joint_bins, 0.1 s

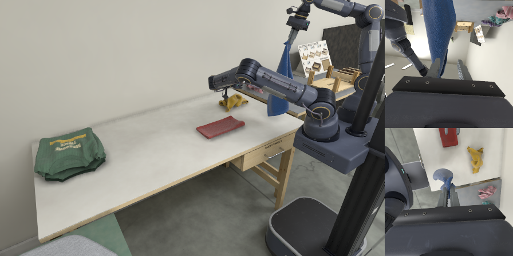R joints -7 24 43 69 -30 94 -40, 449 -45 1316, 16 17 -97, 98 -11 14, 6. L joints 34 56 30 68 33 90 64, 534 164 1107, -17 -98 -11, 99 -17 1, 43. Torso joints 592. Base. Camera -446 1163 1589, 74 -45 -50, -54 -84 -3

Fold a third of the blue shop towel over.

130 129 131 127 129 130 114 12 128 127 128 129 129 127 128 99 128 128 128 128
